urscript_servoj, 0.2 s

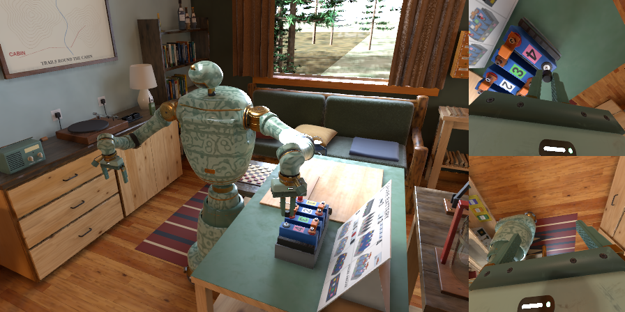R joints 13 52 6 116 164 165 124, 376 -430 49, -9 -1 -100, 0 -100 1, 110. L joints 86 55 -57 65 123 -135 -101, 566 491 181, 0 0 -100, 42 -91 0, 19. Torso joints 307. Base. Camera 1465 661 802, -85 -34 -41, -36 93 -2
servoj([0.2196, 0.9062, 0.1029, 2.0185, 2.8651, 2.8720, 2.1590]) # right
rq_move(0) # right
servoj([1.5008, 0.9675, -0.9955, 1.1267, 2.1521, -2.3524, -1.7542]) # left
rq_move(211) # left
set_torso([0.307])
set_base([0.000, 0.000, 0.0000])

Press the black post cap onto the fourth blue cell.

servoj([0.2207, 0.9085, 0.1029, 2.0187, 2.8661, 2.8740, 2.1586]) # right
servoj([1.4578, 0.9799, -0.9822, 1.1505, 2.1214, -2.3080, -1.7764]) # left
rq_move(255) # left
